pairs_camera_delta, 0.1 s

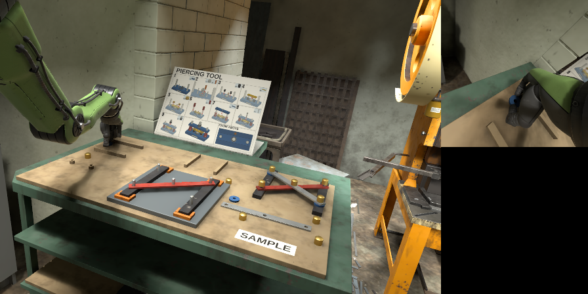R -393 -6 1141, -10 94 33, -9 -34 94, 12, tips 18 27 107, 18 65 108, 6 44 67, -10 41 60. Base. Camera 427, 10 -94 -34

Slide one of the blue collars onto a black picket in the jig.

position x=+2 y=-20 z=-7 rotation rx=+0.0 ry=+0.1 rz=-0.1 grip=-12 thumb thumb_x=+0 thumb_y=+8 thumb_z=-3 index index_x=+2 index_y=-9 index_z=-3 middle middle_x=+0 middle_y=+0 middle_z=-3 ring ring_x=+0 ring_y=+1 ring_z=-1 | base forward=+0 left=+0 turn_left=+0.0
